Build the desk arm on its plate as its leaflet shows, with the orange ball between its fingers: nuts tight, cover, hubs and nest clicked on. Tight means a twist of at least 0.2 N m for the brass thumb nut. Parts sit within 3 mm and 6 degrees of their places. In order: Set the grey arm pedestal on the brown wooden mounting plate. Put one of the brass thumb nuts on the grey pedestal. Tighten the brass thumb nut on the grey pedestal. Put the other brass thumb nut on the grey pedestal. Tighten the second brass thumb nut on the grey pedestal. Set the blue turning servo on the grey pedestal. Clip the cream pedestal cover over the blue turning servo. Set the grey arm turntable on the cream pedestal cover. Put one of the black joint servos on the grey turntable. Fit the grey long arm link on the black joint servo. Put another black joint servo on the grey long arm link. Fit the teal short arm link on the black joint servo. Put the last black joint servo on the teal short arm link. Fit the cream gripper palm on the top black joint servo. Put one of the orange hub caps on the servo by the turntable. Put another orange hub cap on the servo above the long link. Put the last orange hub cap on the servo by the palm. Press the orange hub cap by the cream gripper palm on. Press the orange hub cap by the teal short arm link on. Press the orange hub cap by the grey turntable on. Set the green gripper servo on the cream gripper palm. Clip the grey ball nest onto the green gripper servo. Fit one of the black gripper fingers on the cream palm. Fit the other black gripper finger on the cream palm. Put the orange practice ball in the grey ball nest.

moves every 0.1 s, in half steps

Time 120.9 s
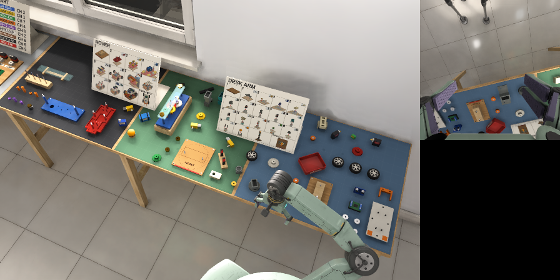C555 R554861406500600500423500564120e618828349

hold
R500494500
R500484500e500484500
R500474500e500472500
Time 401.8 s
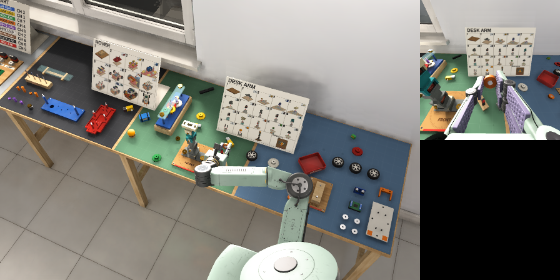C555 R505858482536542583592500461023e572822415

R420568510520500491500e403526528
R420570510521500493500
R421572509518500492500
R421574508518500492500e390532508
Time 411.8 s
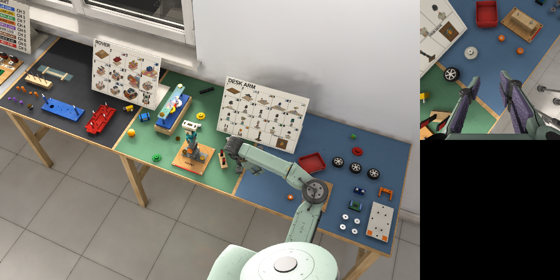C555 R547883472542590511524500403040e590828410

R603504497493528529500
R602506500495528530500
R601506503496526528500
R601508503498524527500
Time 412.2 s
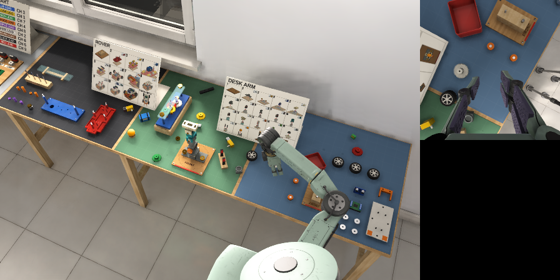C555 R569885472522598501504500400043e607833400

R602508505500524526500e559534455
R602514505502524525500
R587538504501522523500
R571560504502518519500
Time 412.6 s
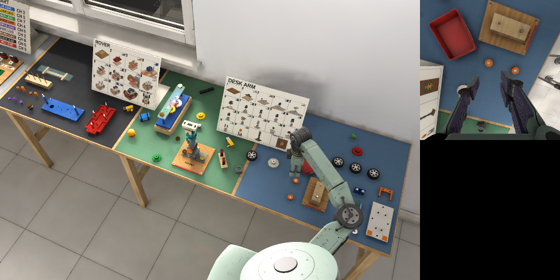C555 R590891473503600499487500401043e619841390

R542576502502510510500
R515580500
R503570501
R500556500
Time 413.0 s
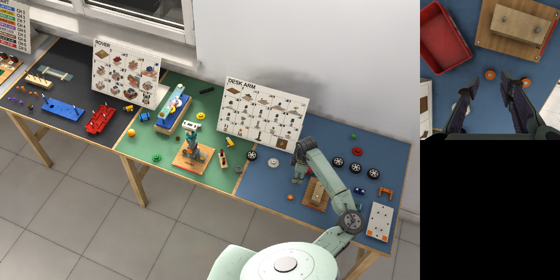C555 R593906473500600500484500401043e622850388

R500530500
R500510500
hold
hold
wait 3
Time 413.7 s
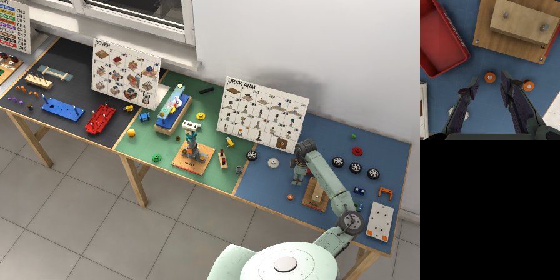C555 R593909473500600500484500401043e623852387

R498512501
R498526501
R499530498
R499524498
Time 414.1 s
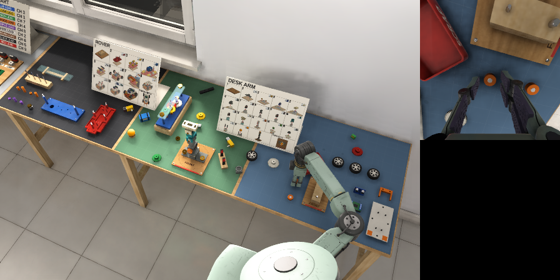C555 R593914473500600500484500401043e623854387

R500514500
hold
hold
R500500500500500500471
hold
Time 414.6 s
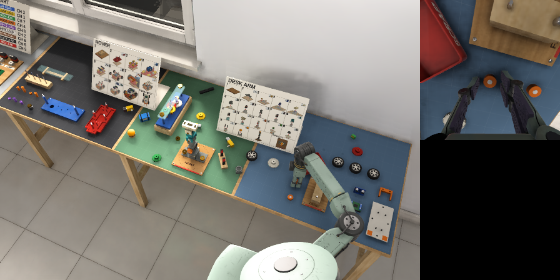C555 R593915473500600500484500401043e623855387

hold
hold
hold
hold
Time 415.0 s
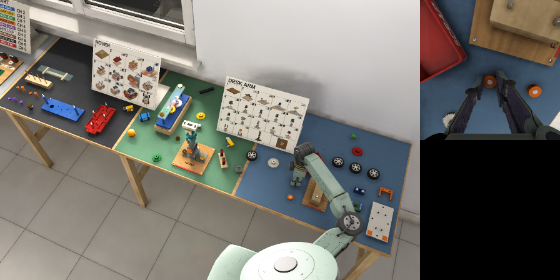C555 R593915473500600500484500401025e623855387

hold
hold
hold
hold
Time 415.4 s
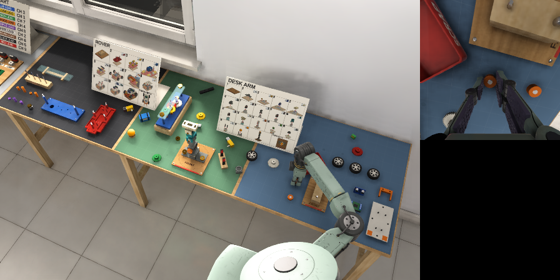C555 R593915473500600500484500401024e623855387

R500474500
R500444500
R500418500
R500408500
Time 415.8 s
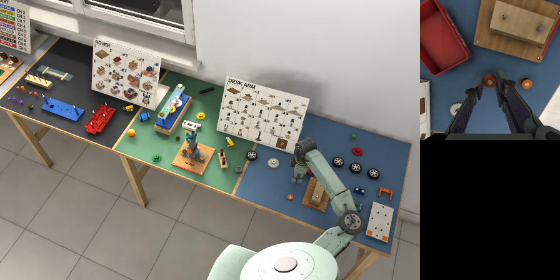C555 R593904473500600501484501401024e622849387

R494402501
R485402500498496496500e483456512
R458420505498488486500
R430444508496480476500
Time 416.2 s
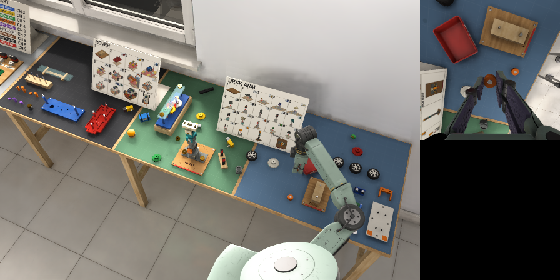C555 R589884473505600500488501401024e618839390

R411472510497474468500
R402490509500472465500
R400498510500472465500
R401500512503472466500
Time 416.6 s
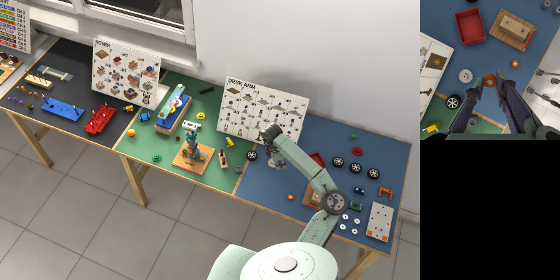C555 R568880475529596502508500400024e604830402

R400500510506472467500
R398498511507472466500
R401498512508472468500
R399498513510470467500
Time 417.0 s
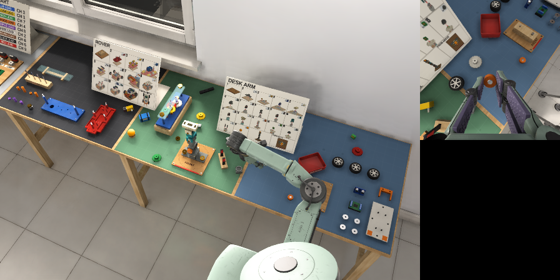C555 R546880478551585515529500404024e585826411

R398500511513470469500
R398500511515472470500
R399498513518472471500
R399498513518472471500
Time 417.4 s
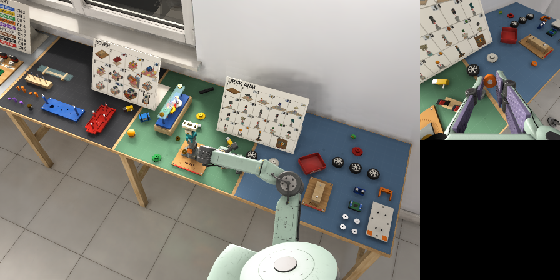C555 R524880481564568536549500413024e564824417

R398498511519470472500
R396498511521470472500
R399498513521470474500
R396498511524470475500
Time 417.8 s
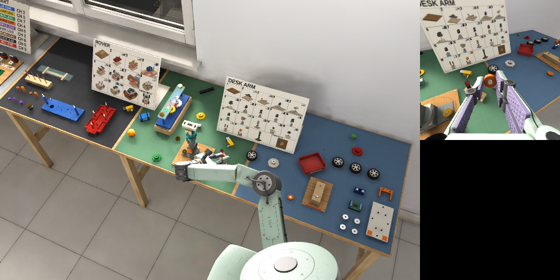C555 R502879483566547559567500426024e544826419

R396498511525470476500
R396498511526470478500
R397498513526470480500
R395500514529470481500
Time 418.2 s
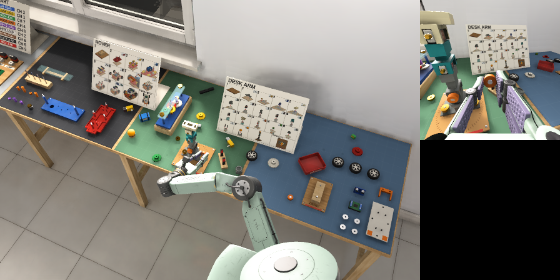C555 R479878486557523579581500442024e525830416

R401500518530472483500
R411498525529472486500
R452498536518480490500
R491500541509490496500
